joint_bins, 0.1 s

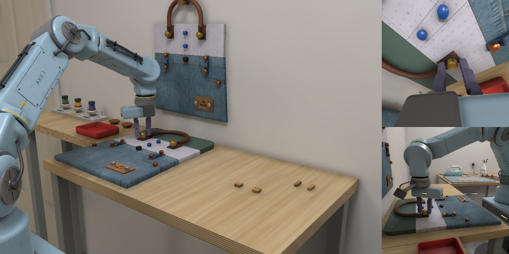R joints -36 53 -32 70 7 76 98, 658 215 41, 0 0 -100, -89 46 0, 26. Torso joints 462. Camera -172 -667 393, 74 62 -27, 64 -77 -1

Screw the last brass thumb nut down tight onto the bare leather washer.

130 126 134 129 124 126 110 91 128
